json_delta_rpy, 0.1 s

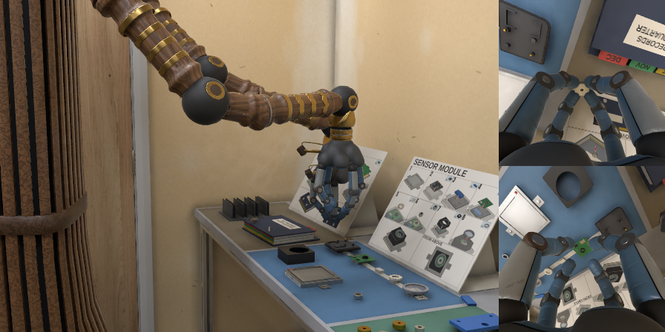R 719 -88 159, -1 1 -100, 92 39 0, 40, tips 0 -30 179, 30 0 179, 0 29 178, -30 0 179. L 742 131 76, 1 0 -100, -99 11 -1, 18, tips 0 19 178, 19 0 177, 0 -19 178, -19 0 178. Base. Camera 419 -1686 525, 3 99 -16, 100 -3 0

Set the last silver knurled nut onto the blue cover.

{"left": {"position": {"x": -8.5, "y": 2.6, "z": 6.9}, "rotation": {"roll": 0.0, "pitch": 0.1, "yaw": 8.9}, "grip": 0.02}}
